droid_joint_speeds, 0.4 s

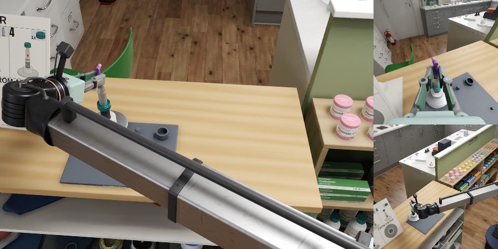R joints 27 92 237 237 -69 -87 -92, 795 -624 184, -37 -85 -36, -92 40 -1, 12. Torso joints 608. Camera 537 109 762, 4 -72 -70, -100 -7 2

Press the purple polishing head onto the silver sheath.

[0.01, -0.03, 0.000, 0.000, 0.00, 0.02, 0.02, 1.00, 0.000]
